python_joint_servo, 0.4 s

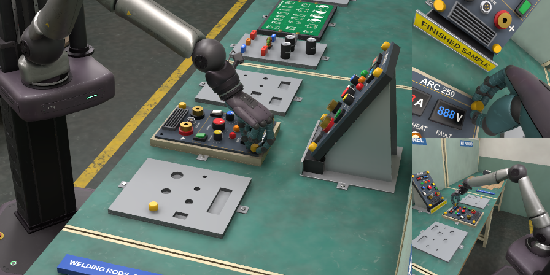R joints -8 44 19 71 -14 29 -2, 684 253 42, 2 -1 -100, 87 49 1, 13, tips 16 32 124, 24 59 125, 7 60 125, -10 43 56, -22 42 51. Torso joints 519. Base. Camera 1744 -600 870, -71 48 -51, 56 83 0
arm.servo_j([-0.140, 0.773, 0.339, 1.237, -0.251, 0.514, -0.039])
arm.gripper.move(0.013)
arm.move_thumb(0.016, 0.032, 0.124)
arm.move_index(0.024, 0.059, 0.125)
arm.move_middle(0.007, 0.060, 0.125)
arm.move_ring(-0.010, 0.043, 0.056)
arm.move_little(-0.022, 0.042, 0.051)
torso.move(0.519)
base.move(0.000, 0.000, 0.000)

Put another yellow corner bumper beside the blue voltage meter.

arm.servo_j([-0.139, 0.774, 0.339, 1.237, -0.251, 0.512, -0.039])
arm.gripper.move(0.022)
arm.move_thumb(0.016, 0.027, 0.124)
arm.move_index(0.024, 0.065, 0.126)
arm.move_middle(0.007, 0.065, 0.126)
arm.move_ring(-0.011, 0.042, 0.056)
arm.move_little(-0.022, 0.041, 0.051)
